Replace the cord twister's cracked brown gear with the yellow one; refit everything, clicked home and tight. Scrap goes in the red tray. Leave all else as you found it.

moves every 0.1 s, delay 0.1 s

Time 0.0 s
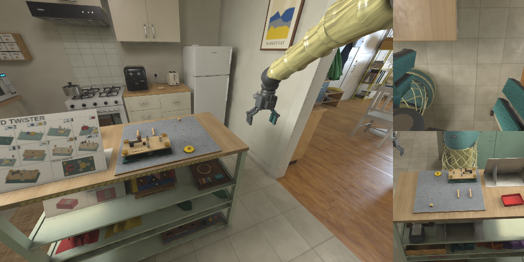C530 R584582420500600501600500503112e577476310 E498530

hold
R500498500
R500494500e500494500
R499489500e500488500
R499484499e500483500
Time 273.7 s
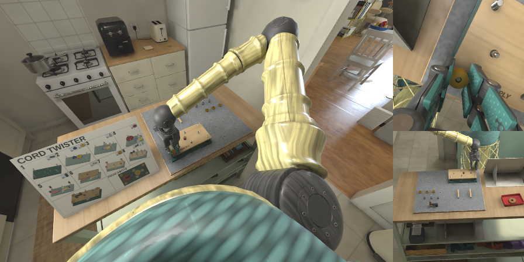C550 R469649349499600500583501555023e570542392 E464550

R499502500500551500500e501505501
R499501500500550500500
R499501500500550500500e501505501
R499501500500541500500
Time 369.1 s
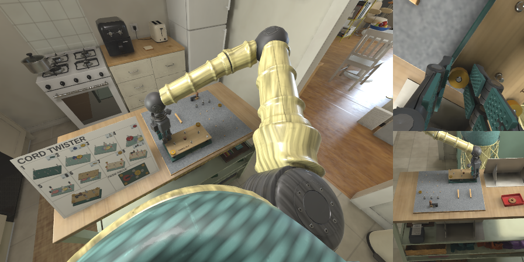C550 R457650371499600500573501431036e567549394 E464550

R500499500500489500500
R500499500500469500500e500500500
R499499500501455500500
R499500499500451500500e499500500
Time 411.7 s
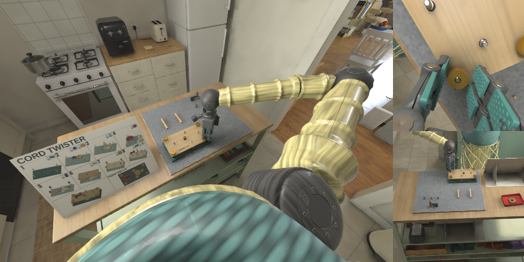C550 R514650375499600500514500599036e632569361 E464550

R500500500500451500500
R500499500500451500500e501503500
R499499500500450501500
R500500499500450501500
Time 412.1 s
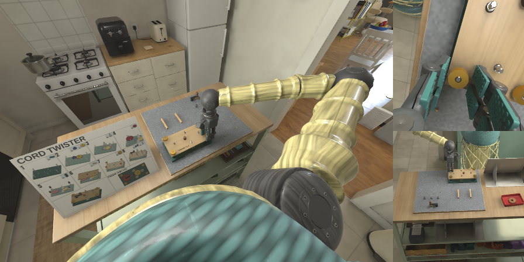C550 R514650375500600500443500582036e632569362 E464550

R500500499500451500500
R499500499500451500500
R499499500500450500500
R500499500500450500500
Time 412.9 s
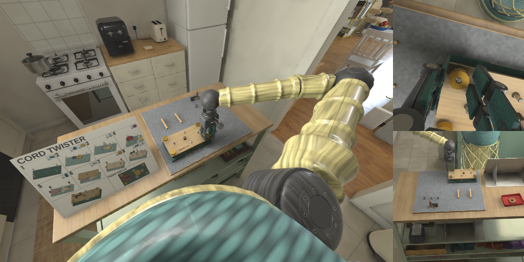C550 R514650375500600500415500447036e632569362 E464550

R500500499500469500500e503504499
hold
hold
R499499500500500500500
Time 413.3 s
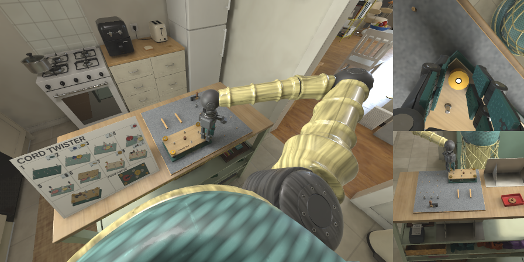C550 R514650375500600500448500415036e632570361 E464550

hold
R499499500500500500464
hold
hold
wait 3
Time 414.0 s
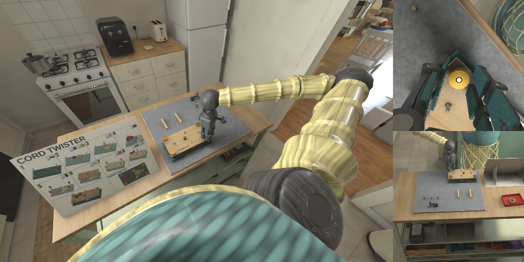C550 R514650375500600500448500415036e632569362 E464550

hold
hold
R500500500500502500500
R500500500500519500500
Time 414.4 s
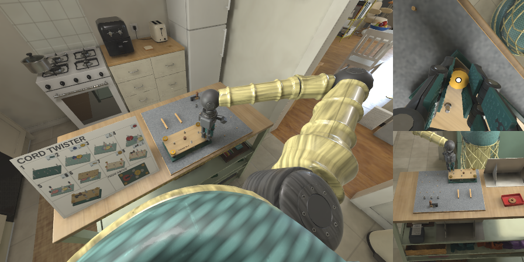C550 R514650375499600500448500415023e632569362 E464550

R500500500501539500500
R500500500501548500500
R500500500500549500500
R500500500500549500500
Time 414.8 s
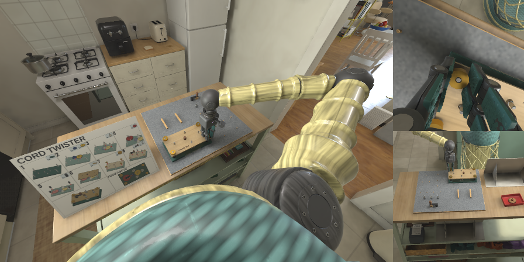C550 R514650375499600500414500449023e632569361 E464550

R500500500500550500500
R500500500500550500500
R500500500500549500500
R500500500500550499500
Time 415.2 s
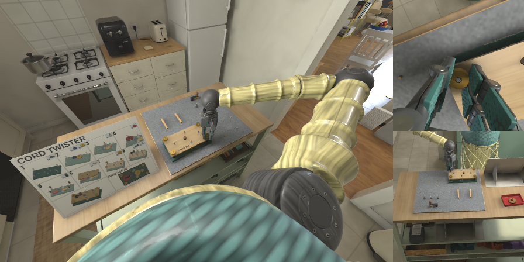C550 R514650375499600500402499522023e632569361 E464550

R500500500500550499500
R500499500500550500500
R500499500500550500500e500503500
R500500500500549499500
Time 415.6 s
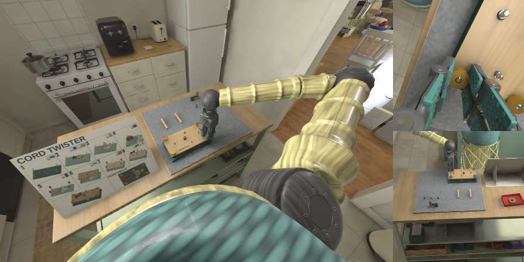C550 R514650375499600500444499583023e632569361 E464550

R500500500500549499500
R500500500500550500500
R500500500500550500500
R500499500500550500500
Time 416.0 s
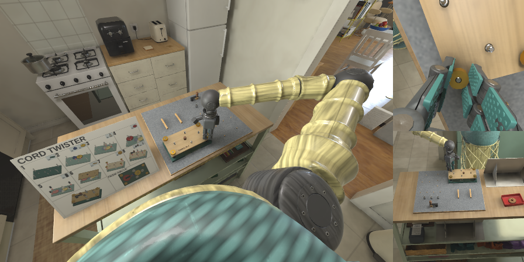C550 R514650375499600500517500599023e632570361 E464550

R500499500500549500500
R500499500500549500500
R500499500500550500500
R500500500500550500500e500503500
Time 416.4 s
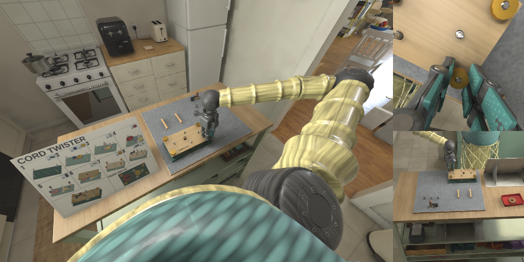C550 R514650375499600500580501560023e632570361 E464550

R500499500500550500500
R500499500500549500500
R500499500500549500500
R500500500500550500500
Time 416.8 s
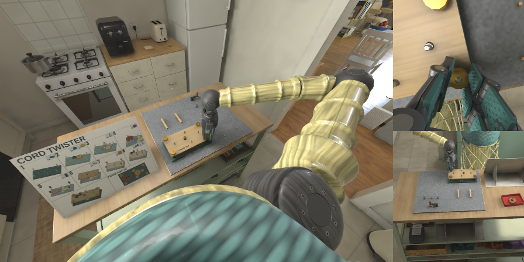C550 R514650375499600501599501489023e632570361 E464550

R500500500500550500500
R500499500500550500500
R500499500500542500500
R500499500500522500500
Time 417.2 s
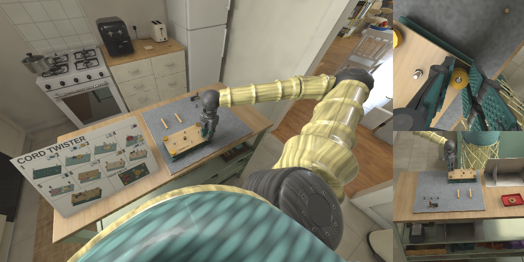C550 R514650375499600501564501423023e632570361 E464550

R500499500500506500513
hold
hold
hold
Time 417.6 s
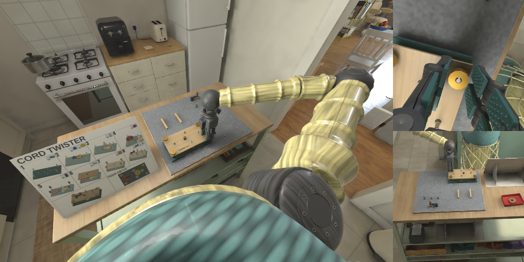C550 R514650375499600501547501412036e632570361 E464550

R499500499500492500500
R499500499500472500500
R500500500500456500500
R500500500500451500500e501503500
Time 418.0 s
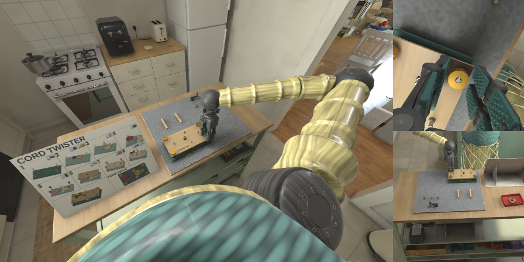C550 R514650375499600501564501423036e632570361 E464550

R500500499500451500500
R500500499500451500500
R499499500500450500500
R499499500500450500500
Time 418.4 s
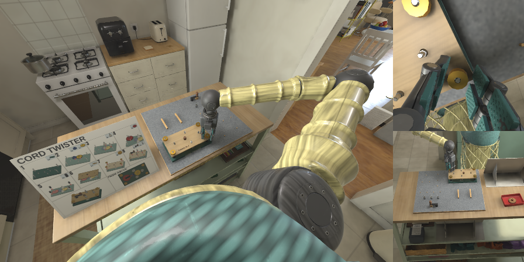C550 R514650375499600500599501487036e633570361 E464550

R499500499500451500500
R500500499500451500500
R500499500500450500500
R499499500500450500500
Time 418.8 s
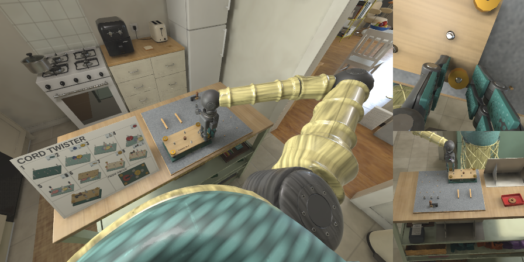C550 R514650375499600500581501559036e632570361 E464550

R499500499500450500500
R500500499500451500500e501502500
R500499500500451500500
R500500500500451500500
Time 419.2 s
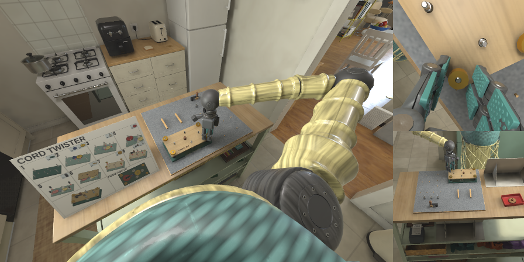C550 R514650375499600500518500598036e632570361 E464550

R499500500501451500500
R499499499501450500500
R500499499500450500500
R500500499499451500500
